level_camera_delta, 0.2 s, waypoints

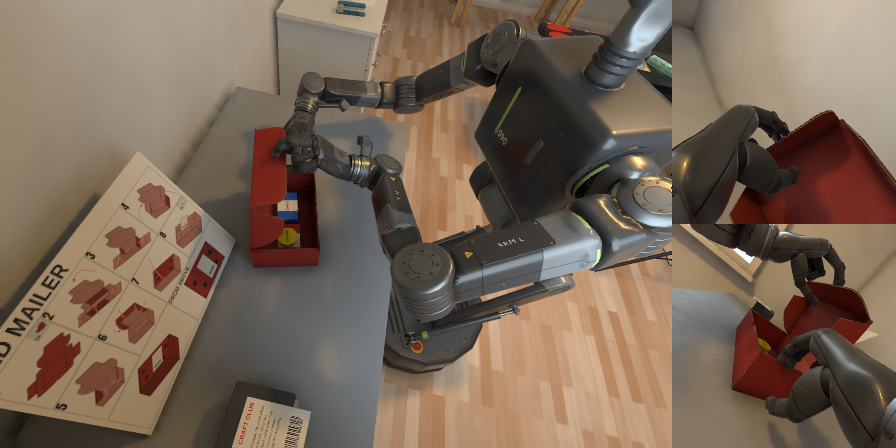R -26 672 639, -9 80 -59, -12 -59 -80, 47, tips 15 16 125, 24 78 126, 6 78 125, -10 40 66, -21 39 60. L -56 524 505, -93 36 -9, 36 93 3, 35, tips 15 -25 124, 26 -74 125, 9 -75 125, -10 -40 65, -21 -38 58. Base. Camera 1503, 9 83 55, 99 -10 0

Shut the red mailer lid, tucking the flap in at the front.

R500508500502500499485t500500500i500497500m500494500r499500500l501500499 L499502500500500500495t500499500i499506500m500505500r500500500l500499501 B500500500
